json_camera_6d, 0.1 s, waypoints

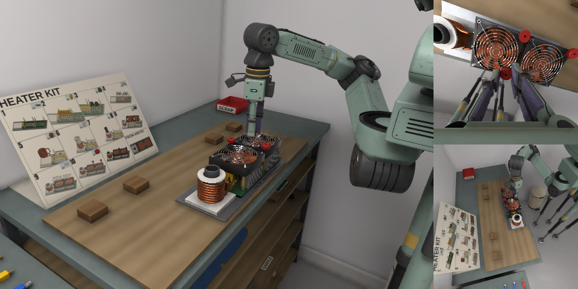R 102 -46 897, -4 90 43, 27 -40 87, 22. Base. Camera 514, 4 -90 -42
{"arm": {"position": [0.102, -0.046, 0.897], "rotation": [-0.961, -0.149, 0.232, 0.273, -0.401, 0.874], "gripper": 0.022}, "base": [0.000, 0.000, 0.000]}

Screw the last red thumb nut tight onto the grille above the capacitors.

{"arm": {"position": [0.086, -0.015, 0.845], "rotation": [-0.981, 0.043, -0.187, -0.187, -0.425, 0.886], "gripper": 0.013}, "base": [0.000, 0.000, 0.000]}
